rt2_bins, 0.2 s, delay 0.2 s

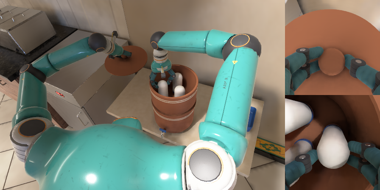R 483 -56 325, -1 0 -100, -33 94 0, 40, tips 0 -29 145, 12 30 146, -12 27 146. L 590 156 411, 66 -11 -74, -17 -99 -1, 27, tips 0 23 145, 12 -21 145, -12 -22 146. Base. Camera -101 -177 932, 61 25 -75, 22 -96 -14

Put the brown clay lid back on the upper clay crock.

0 128 127 127 129 126 47 204 128 128 128 128 128 128 128 128 128 128 128 128 128 128 128 230 128 128 128 128 128 128 128 128 128 128 128 128
